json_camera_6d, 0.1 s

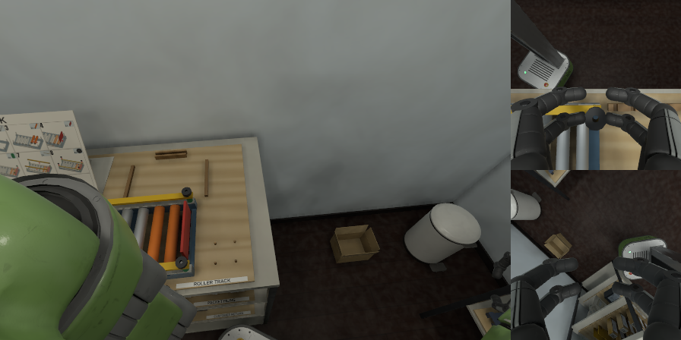R 554 275 564, 0 61 79, -53 67 -52, 42, tips 19 -29 131, 18 29 131, -18 29 130, -18 -29 130. L -567 248 557, 3 91 41, -100 6 -6, 23, tips 19 19 131, 18 -20 131, -18 -20 131, -18 20 130. Base. Head 24 52. Camera 1643, 0 -62 -79
{"right": {"position": [0.554, 0.275, 0.564], "rotation": [0.846, 0.419, -0.330, -0.533, 0.669, -0.518], "gripper": 0.042, "thumb": [0.019, -0.029, 0.131], "index": [0.018, 0.029, 0.131], "middle": [-0.018, 0.029, 0.130], "ring": [-0.018, -0.029, 0.130]}, "left": {"position": [-0.567, 0.248, 0.557], "rotation": [0.075, 0.405, -0.911, -0.997, 0.060, -0.056], "gripper": 0.023, "thumb": [0.019, 0.019, 0.131], "index": [0.018, -0.020, 0.131], "middle": [-0.018, -0.020, 0.131], "ring": [-0.018, 0.020, 0.130]}, "base": [0.000, 0.000, 0.000], "head": [0.420, 0.907]}

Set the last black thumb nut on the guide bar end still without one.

{"right": {"position": [0.554, 0.275, 0.564], "rotation": [0.846, 0.419, -0.330, -0.533, 0.669, -0.518], "gripper": 0.042, "thumb": [0.019, -0.029, 0.131], "index": [0.018, 0.029, 0.131], "middle": [-0.018, 0.030, 0.130], "ring": [-0.018, -0.029, 0.130]}, "left": {"position": [-0.567, 0.257, 0.569], "rotation": [0.071, 0.403, -0.912, -0.997, 0.065, -0.048], "gripper": 0.023, "thumb": [0.019, 0.019, 0.131], "index": [0.018, -0.020, 0.131], "middle": [-0.018, -0.015, 0.129], "ring": [-0.018, 0.015, 0.129]}, "base": [0.000, 0.000, 0.000], "head": [0.420, 0.907]}
